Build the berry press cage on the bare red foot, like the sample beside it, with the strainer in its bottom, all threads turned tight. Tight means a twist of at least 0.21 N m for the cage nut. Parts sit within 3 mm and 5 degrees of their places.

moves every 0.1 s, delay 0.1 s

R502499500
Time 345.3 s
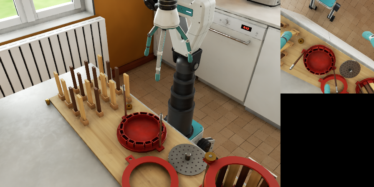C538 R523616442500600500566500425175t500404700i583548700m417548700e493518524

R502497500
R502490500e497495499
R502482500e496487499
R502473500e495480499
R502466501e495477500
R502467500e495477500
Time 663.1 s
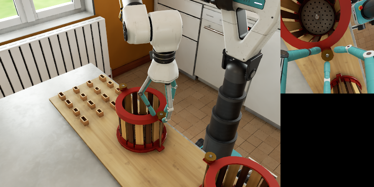C538 R517633394500600500600500490036t500476699i521512700m479512700e494529474

R502499500500424500500
R501499500500424500500
R501499500500424500500e491517503
R501499500500424500500
R502499500500424500500
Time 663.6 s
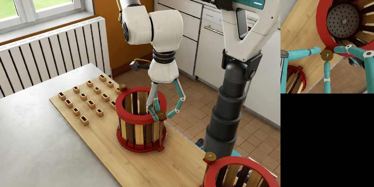C538 R517633394500600500547500588036t500476699i521512700m479512700e490538476

R502499500500424500500
R502500500500424500500e494514502
R502499500500424500500
R502499500500423500500
R501499500500423500500
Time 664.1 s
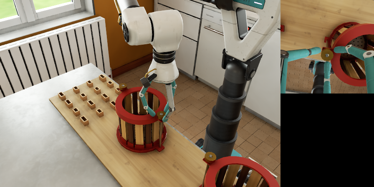C538 R518633394500600500455500589036t500476699i521512700m479512700e488542476

R501499500500424500500
R501499500500424500500e496512502
R502499500500424500500
R502499500500424500500
R502499500500424500500e497510501
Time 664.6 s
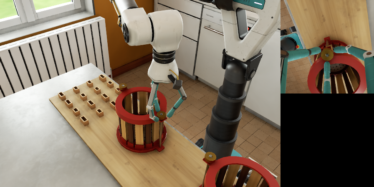C538 R517633394500600500400500503036t500476699i521512700m479512700e486548476

R502499499500424500500
R501499500500423500500
R502499500500427500500t500505501i495497500m505497500
R502501500500434500500t500510501i490494500m510495500e498508501
R502501500500450500500t500511500i489494500m510494500
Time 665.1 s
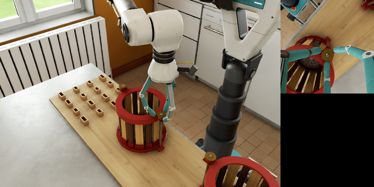C538 R517633394500600500448500414030t500479700i519511700m481510700e485552476

R502500500500470500500t500504498i494496497m507497497
R502500500500486500500t500510494i485490492m516492492
Rt500518492i477484488m527487487
Rt500518493
hold
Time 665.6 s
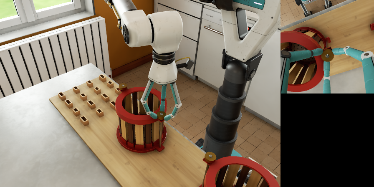C538 R517633394501600500481500402023t500483698i516510699m484508699e485553476

Rm525488490
hold
Ri477484490
hold
R502498500
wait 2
R502498500500516500500
R502498500500534500500
R502498500500552500500
R502498500500563500500e502491500
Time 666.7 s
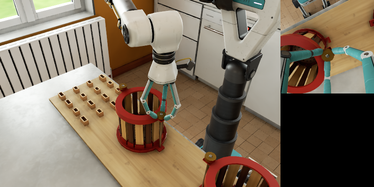C538 R517633394501600500467500405023t500483698i517509699m485510699e485553476

R502498499500569500500
R502498499500572501500i475486489m524485489
R502497499500573500500
R502498499500573500500
R502498500500573500500i474487489e502490501
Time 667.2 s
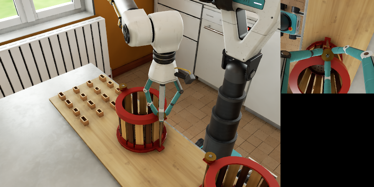C538 R518633394500600500404500470023t500483698i517508699m485509699e486549476

R502498500500573500500
R501497500500573500500
R501497500500573500500
R501497500500573500500e504487500
R501497500500571500500
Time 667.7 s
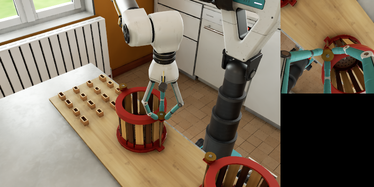C538 R518633394500600500425501566023t500483698i517509699m485509699e487545476

R501497500500562501500i474488489m523486489
R501497501500551501500
R501498500500542500500
R501497501500537500500
R501497501500536500500
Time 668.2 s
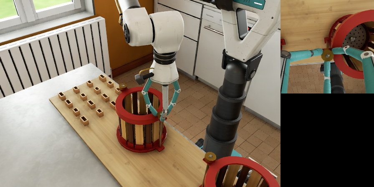C538 R518633394500600500499500600023t500482698i516509699m484509699e488541476

R502497501500536500500
R502497501500536500500
R502497501500535500500t500517495m523485490e504491499
R502497501500535500500
R502497501500534501500
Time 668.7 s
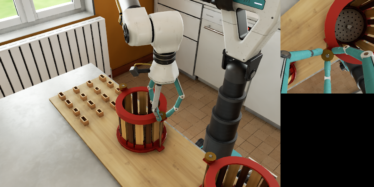C538 R518633394500600500547500588023t500482698i517508699m485509699e489538476

R501497501500529500500
R501497501500522500500t500518494i473491489m521484490
R501497501500515500500
R501497501500510500500i472492489m521482490
R502498501500507500500
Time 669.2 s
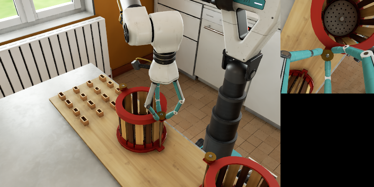C538 R518633394500600500576500565023t500482699i517507699m485510699e491536475

R502498501500505500500m520481489
R502497501500505500500
R502497501501505500500
R502497501501505500500i471493489m520480489
R502497501500505500500
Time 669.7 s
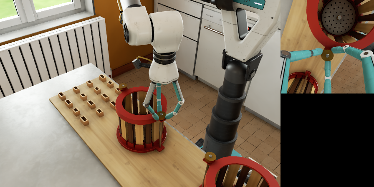C538 R518633394500600500581500558023t500482699i517507699m485510699e491535475

R502497501500505501500
R502497501500505501500
R502498501500505500500i471494489m520479489
R502498501500505500500
R501497501500506500500
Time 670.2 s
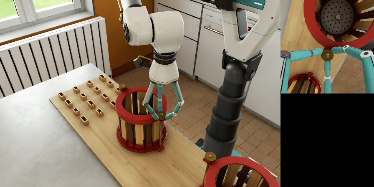C538 R518633394500600500585500553023t500482699i517507699m485509699e491535475

R502497501500506500500
R502497501500506500500
R502499500500500500500i471495489m519478489
hold
hold
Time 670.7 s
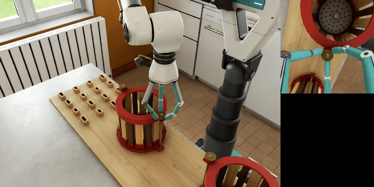C538 R518633394500600500588500548023t500482699i517508699m485509699e491535475

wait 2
R502498500t500514496i478493492m517485492
R502497500t500505499i491498498m506493498
Rt500499500i500501500m499500500
Rt500499500i501501500m499500500
Rt500499500i501501500m498500500
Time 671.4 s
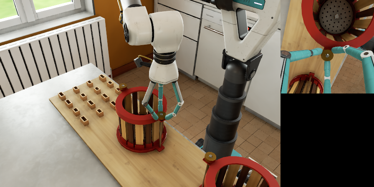C538 R518633394500600500587500550026t500480699i518508699m484510699e491535475

Rt500498500i501501500m498501500
R501497500t500497500i502502500m497501500
R501494500
R501485500i502502500m498502500
R501477501500499500500t500498500i502502500m498502500
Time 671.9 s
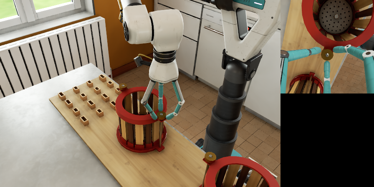C538 R518632394500600500587500550034t500476699i521511699m480511699e491534475

R498477505500494500500t500497500i502502500m497502500
R495483509500488500500
R491491513500481500500i501501500
R489496515500475500500
R488498516500469500500
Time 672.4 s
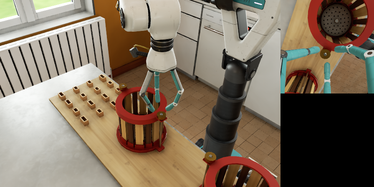C538 R515625397500600499579500562040t500473699i523513699m477513699e490532479

R488499516500464501500
R488499516500460501500e490508518
R488499516501457501500e491508517
R487499516501454500500e490510519
R487499516501452500500e490511520
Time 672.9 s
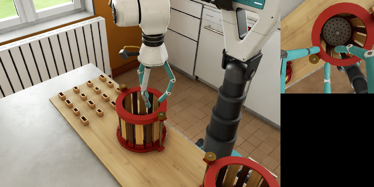C538 R510625403500600500537501593040t500473699i523513699m477513699e486535487

R487499516500449500500
R488499516500448500500
R488499516500446500500
R488499516500445500500
R488499516500443501500e493510520
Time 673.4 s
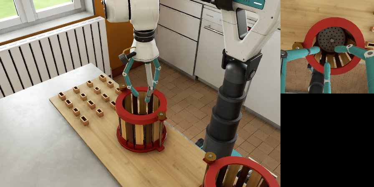C538 R503625411500600499459501591040t500473699i523513699m477513699e482541497

R488499517500443501500e494509520
R488499516500443501500e494509520
R488499516501443500500e494511520
R487499516501443500500e494512520
R487499516501444500500e495511520
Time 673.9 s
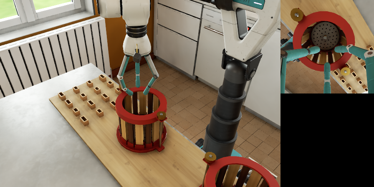C538 R498625417500600500409500541040t500473699i523513699m477513699e480544503

R488499516500446500500e496509520
R488498516500447500500
R488499516500449500500
R487499516500451500500
R487499516501454500500
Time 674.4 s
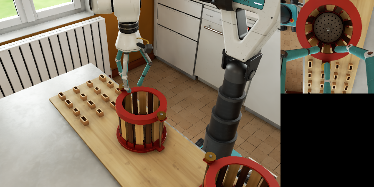C538 R493625424500600500405500467040t500473699i523513699m477513699e478548511

R488499516501457500500
R488499516500460500500
R488500516500463500500e499506520
R490503514500468500500e500504517
R492507511500473500500
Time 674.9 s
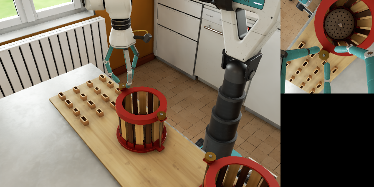C538 R487625430501600500439500421040t500473699i523513699m477513699e478551518

R496507506500482500500
R499504503500490501500
hold
hold
hold
